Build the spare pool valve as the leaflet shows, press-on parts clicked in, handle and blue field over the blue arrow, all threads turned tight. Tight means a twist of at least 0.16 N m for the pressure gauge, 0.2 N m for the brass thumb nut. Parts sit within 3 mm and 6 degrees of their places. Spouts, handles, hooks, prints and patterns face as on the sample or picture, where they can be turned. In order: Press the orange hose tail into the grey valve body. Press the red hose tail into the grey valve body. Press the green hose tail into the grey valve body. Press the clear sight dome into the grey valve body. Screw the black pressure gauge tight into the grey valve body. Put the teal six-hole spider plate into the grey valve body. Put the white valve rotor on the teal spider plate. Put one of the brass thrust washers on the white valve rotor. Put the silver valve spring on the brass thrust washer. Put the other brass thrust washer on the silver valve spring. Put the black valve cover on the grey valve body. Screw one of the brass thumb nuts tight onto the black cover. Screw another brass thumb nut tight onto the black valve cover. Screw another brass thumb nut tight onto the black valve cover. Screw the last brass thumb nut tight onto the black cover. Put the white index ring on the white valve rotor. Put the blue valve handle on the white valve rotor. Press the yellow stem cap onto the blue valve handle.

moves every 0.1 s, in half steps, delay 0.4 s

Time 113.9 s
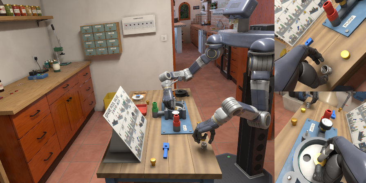C520 R550653564528596493471502404019t516523607i518569608m506545563r490543556l478542551e591621649 L572657469499600500593501463037t515479624i524427626m506427626r490460566l478461559e651644491

hold
hold
Rt500503499i500496499 Lt500495500i500506500m500506500
Rt499500500i500499500
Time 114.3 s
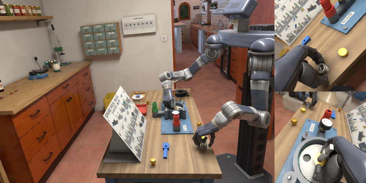C520 R550653564528596494471502404019t516523607i518569608m506545563r490543556l478542551e591620649 L572660469499600500593501463037t515479624i524427626m506427626r490460566l478461559e652644493

R501498501t500498500i500502500 Lt500495500i500506500m500506500
Rt500497500i500503500 Lt500496500i500506500m500506500
Rt500495500i500506500m500500501r500499501l500500501 Lt500496500i500506500m500506500
Ri499505499m500499505r500498504l501498503 Lt500496500i499506500m500506500
Rt500498499m500499506l501497504 Lt500497499i499502499m500502499
Rm500500506r500499507l500499503 Lt501491498i499504499m500503498r500499499l501499499
